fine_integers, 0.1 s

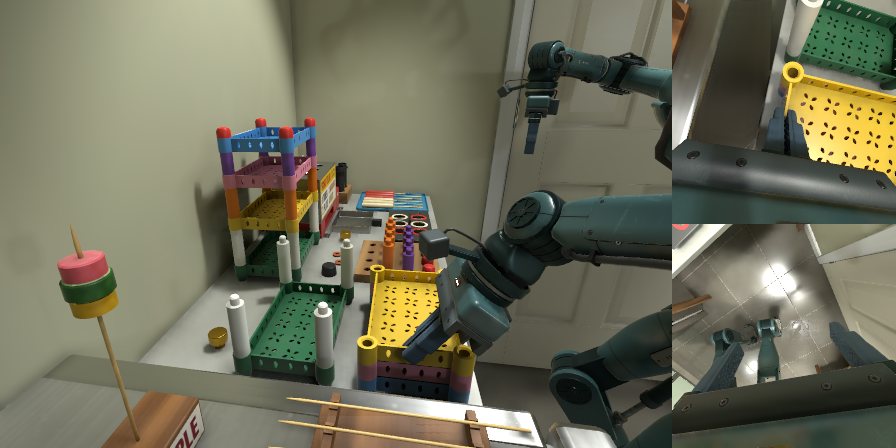R 347 -288 233, 0 0 -100, 0 -100 0, 110. L 435 399 73, 55 18 -82, 32 -95 0, 2. Base. Camera 348 751 379, 45 -82 -36, -88 -48 -2
34716,-28814,23331,31414,-2,-2,11000,43472,39880,7320,-28697,-4658,-9090,217,0,0,0

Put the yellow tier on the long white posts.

34716,-28812,23333,31414,-2,-1,11000,43473,39880,7820,-28703,-4657,-9082,30,-12,7,1
